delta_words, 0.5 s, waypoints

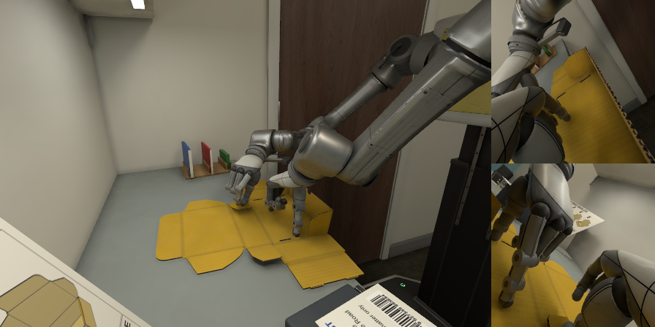R -22 316 590, -30 86 -41, -28 -49 -83, 17, tips 16 26 123, 18 72 124, 7 47 80, -11 43 71. L 87 330 540, -9 100 -2, 43 2 -90, 72, tips 9 10 132, 16 -111 134, 7 -47 80, -11 -44 71. Base. Camera 343, -1 32 95, 100 2 0

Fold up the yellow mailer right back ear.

R left 1 down 2 tipaway 0 close 2t500502499i500500500m500500501r500500500 L right 1 down 12 near 2 tipright 1 close 15t501496501i503513503m499500500r500500500
